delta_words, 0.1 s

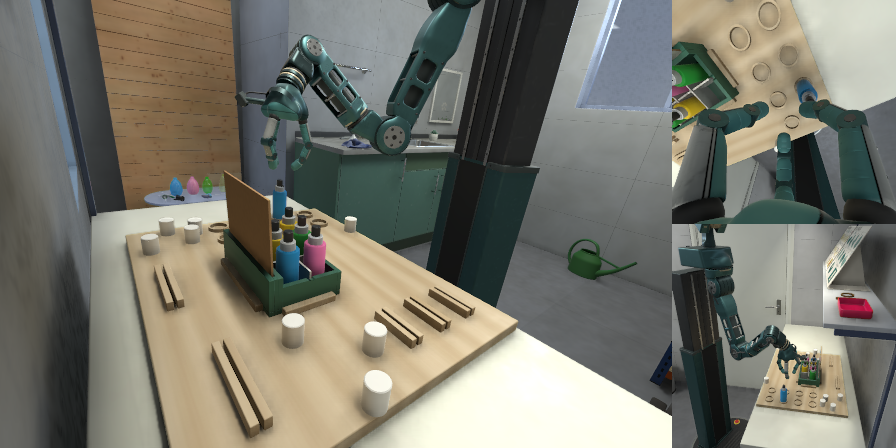R -114 126 704, -6 100 -5, 40 7 91, 43, tips 0 -30 152, 25 15 152, -26 15 153. Base. Camera 1158, 3 35 94, 100 -8 0

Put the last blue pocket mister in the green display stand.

R left 9 down 14 away 34 tipaway 0 close 1t500501500i499500500m500500500
